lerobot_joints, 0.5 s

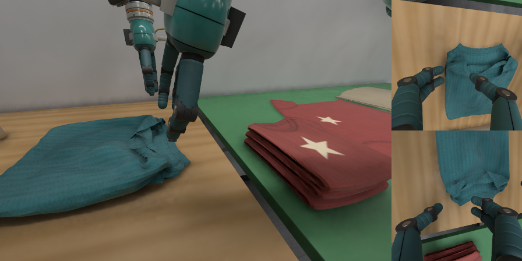R joints 79 33 -51 121 68 -96 80, 384 35 142, 16 30 -94, 95 20 22, 53, tips 0 -36 146, 12 35 146, -12 35 146. L joints 100 38 -74 58 -83 93 -124, 588 123 133, -12 -3 -99, -96 -26 12, 47, tips 0 33 145, 12 -32 146, -12 -32 146. Torso joints 454. Base. Head 0 30. Camera 197 0 222, 87 0 -50, 0 -100 0
{"right_j1.pos": 78.9, "right_j2.pos": 33.2, "right_j3.pos": -50.7, "right_j4.pos": 120.9, "right_j5.pos": 68.2, "right_j6.pos": -95.5, "right_j7.pos": 80.1, "right_grip.pos": 42, "right_thumb_x.pos": 0.0, "right_thumb_y.pos": -35.5, "right_thumb_z.pos": 145.6, "right_index_x.pos": 11.5, "right_index_y.pos": 34.7, "right_index_z.pos": 146.5, "right_middle_x.pos": -11.5, "right_middle_y.pos": 34.8, "right_middle_z.pos": 146.4, "left_j1.pos": 100.3, "left_j2.pos": 38.3, "left_j3.pos": -73.8, "left_j4.pos": 58.0, "left_j5.pos": -82.9, "left_j6.pos": 93.1, "left_j7.pos": -123.8, "left_grip.pos": 38, "left_thumb_x.pos": 0.0, "left_thumb_y.pos": 32.7, "left_thumb_z.pos": 145.2, "left_index_x.pos": 11.5, "left_index_y.pos": -31.8, "left_index_z.pos": 146.2, "left_middle_x.pos": -11.5, "left_middle_y.pos": -31.7, "left_middle_z.pos": 146.4, "t1.pos": 453.8, "forward.pos": 0.0, "left.pos": 0.0, "turn_left.pos": 0.0, "pan.pos": 0.0, "tilt.pos": 29.9}

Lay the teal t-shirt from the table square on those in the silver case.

{"right_j1.pos": 76.6, "right_j2.pos": 28.3, "right_j3.pos": -56.3, "right_j4.pos": 117.2, "right_j5.pos": 62.0, "right_j6.pos": -92.6, "right_j7.pos": 80.2, "right_grip.pos": 42, "right_thumb_x.pos": 0.0, "right_thumb_y.pos": -35.8, "right_thumb_z.pos": 145.7, "right_index_x.pos": 11.5, "right_index_y.pos": 35.0, "right_index_z.pos": 146.5, "right_middle_x.pos": -11.5, "right_middle_y.pos": 35.2, "right_middle_z.pos": 146.4, "left_j1.pos": 97.4, "left_j2.pos": 35.9, "left_j3.pos": -74.5, "left_j4.pos": 51.6, "left_j5.pos": -82.9, "left_j6.pos": 92.1, "left_j7.pos": -128.5, "left_grip.pos": 38, "left_thumb_x.pos": 0.0, "left_thumb_y.pos": 33.0, "left_thumb_z.pos": 145.3, "left_index_x.pos": 11.5, "left_index_y.pos": -32.0, "left_index_z.pos": 146.2, "left_middle_x.pos": -11.5, "left_middle_y.pos": -32.0, "left_middle_z.pos": 146.4, "t1.pos": 453.8, "forward.pos": -0.1, "left.pos": 0.1, "turn_left.pos": 0.0, "pan.pos": 0.0, "tilt.pos": 30.0}
